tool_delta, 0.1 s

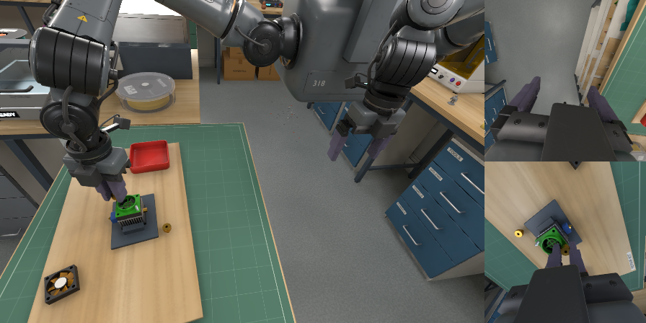R -252 423 309, 0 100 0, -100 0 7, 19. L 286 339 396, 0 100 0, -99 0 -15, 94. Base. Camera 520, 5 70 71, 100 -7 0

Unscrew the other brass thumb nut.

R500500500500500445481 L500500500 B500500500
